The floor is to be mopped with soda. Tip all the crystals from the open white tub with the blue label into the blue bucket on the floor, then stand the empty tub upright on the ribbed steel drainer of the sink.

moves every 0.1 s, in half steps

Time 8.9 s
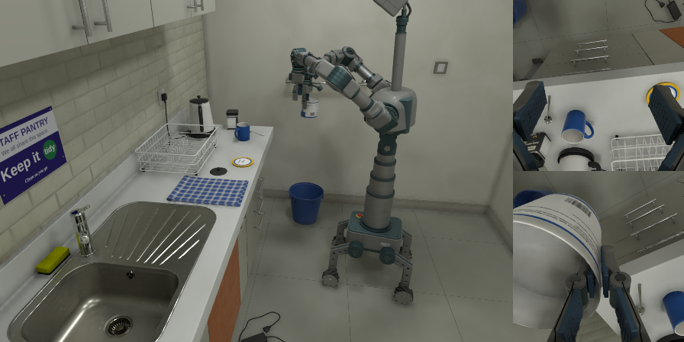C527 R567659777500600500439500421005e634597823 L550633731500600501465500406096e588593661

hold
hold
hold
hold
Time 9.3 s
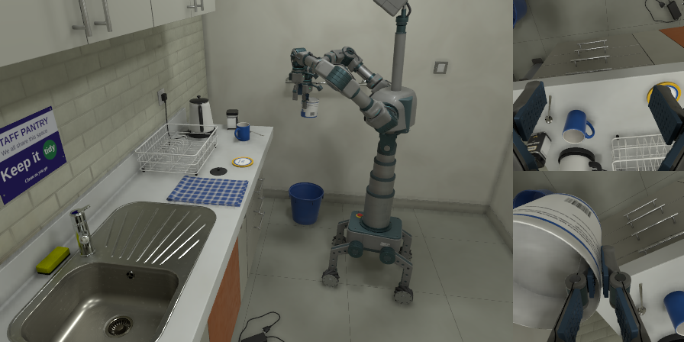C527 R567659778500600500439500421005e634597823 L550633731500600500466500406096e588593661

R504498500e491518505 L504502500e489516504
R502508501e485536513 L502510501e477538502
R501518503e483550516 L502522501e471554501
R501526503e484556515 L500530500e472560502
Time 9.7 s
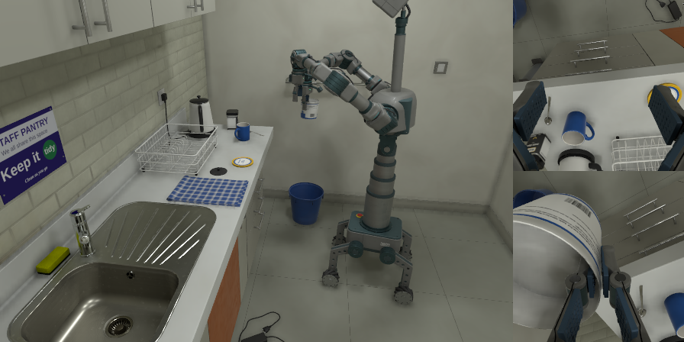C527 R567661778500600500439500421005e632603825 L550635731500600501466500406096e585599660

R503534499501500498500e482564514 L502538501e471568504
R504540500e480568515 L504542500e471572504
R504546502501500498500e480572515 L503550499498500499500e470574503
R502542501e481566513 L502546501e473568505
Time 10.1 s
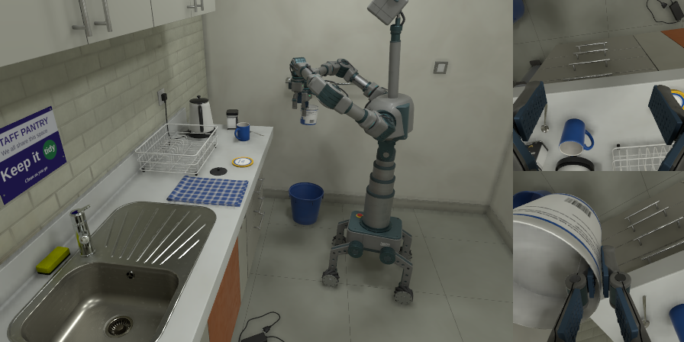C527 R567671778500600500439500421005e629618829 L550644731500600501466500406096e579614660

R503532499e485554508 L504536502e480556506
R504530500e486550507 L504532500e482552505
R504530500e486550507 L504534500e482552505
R503530499501500498500e486550507 L504534502501500498500e481552507
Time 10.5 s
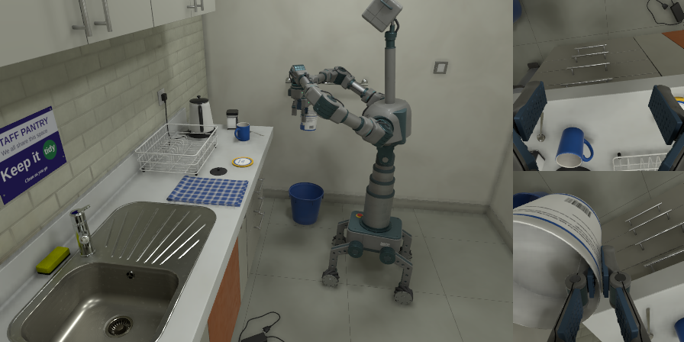C527 R567681778500600499439500421005e626629832 L550655731500600500466500406096e575625659

R502528501e487546505 L502530501e483548507
R504530500e487548505 L502532501e483550507
R504534500e485554508 L504536502e481554507
R504532502e484552506 L504534502e481552507
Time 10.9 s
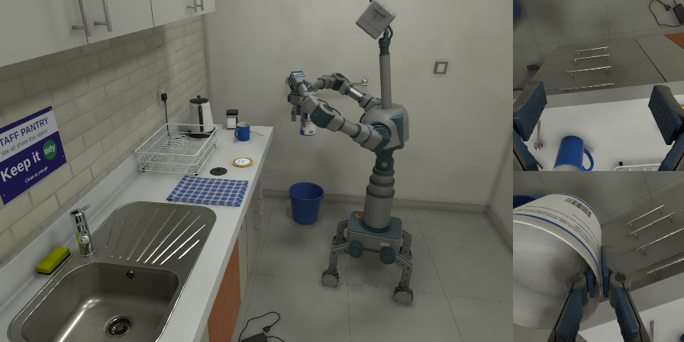C527 R567689778501600499439500421005e624639834 L550663731501600500466501406096e572636660

R502528501e484550506 L504534500e483550507
R504530500501500498500e484554506 L504534500e481554507
R503532499e483554507 L503536499e480556508
R502534501e483556507 L502538501e479558508
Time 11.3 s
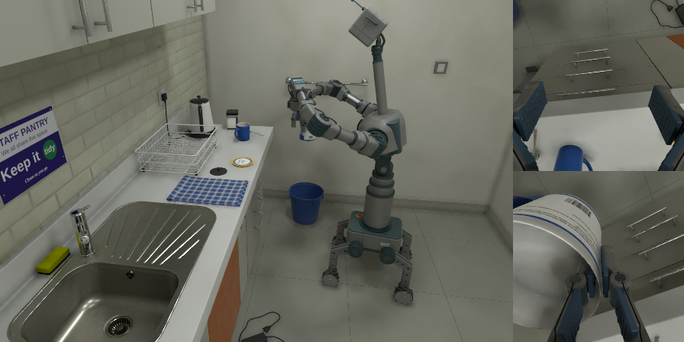C527 R567696778501600499439500421005e621650836 L550670731501600500466501406096e569647660

R504536502e481556507 L504538502e478558509
R504534500e481554507 L504536502e480554510
R503530499e482552505 L504534500e482550509
R503532499e480558506 L504536500e480554508
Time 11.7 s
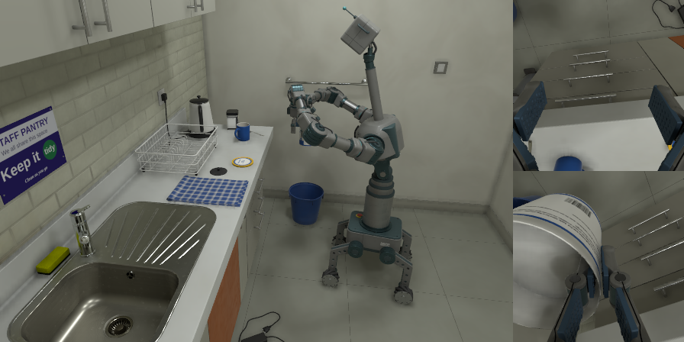C527 R567706778501600499439500421005e618662838 L550680732501600500466501406096e565658660

R502536501e479560508 L503538499e480554508
R504538502e479562508 L502540501e480554508
R504538500e479564508 L504540500e481554507
R503534499e477564507 L504538500e482550505
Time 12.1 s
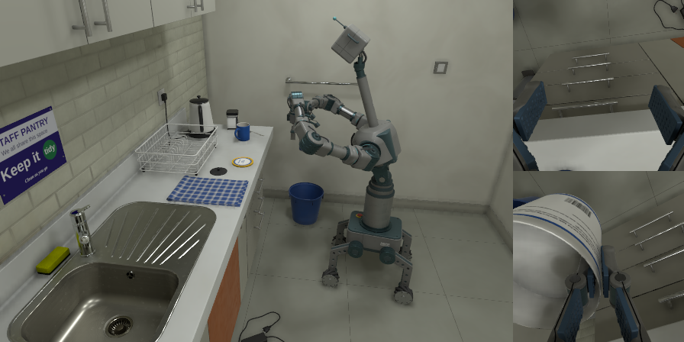C527 R566716778501600499439500421005e614675841 L549689732501600500466501406096e561670660

R504530500e480558506 L504534500e486540507
R504532500e480560506 L504534500e487542505
R504534500e475568506 L504538500e485546504
R502532501e473568505 L504534500e484546506
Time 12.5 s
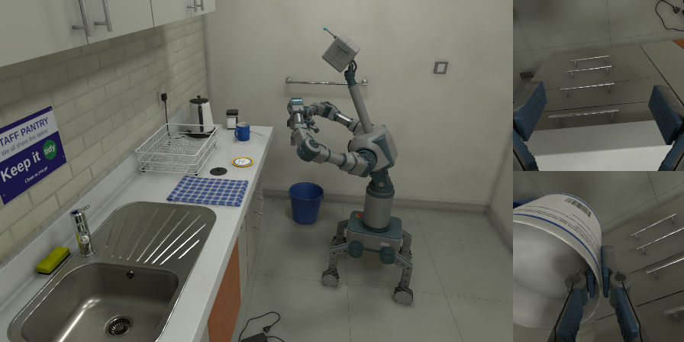C527 R567724778501600499439500421005e610688843 L550698731501600500466501406096e559679660

R504524500503500499500e474562503 L504524500e485542508
R505514498502500501500e479550501 L507516499499500502500e488530506
R505504498502500501500e485536499 L507508499e494518504
Re488526497 L509498500501500503500
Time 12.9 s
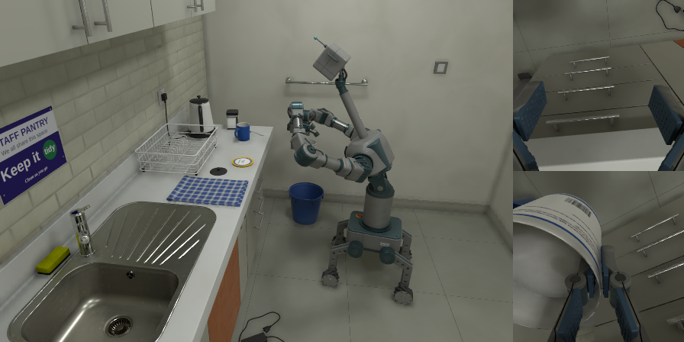C527 R567728778500600499439499421005e606698843 L550702731500600500466500406096e557684660

R504496500503500499500 L504498500
hold
hold
R502496501
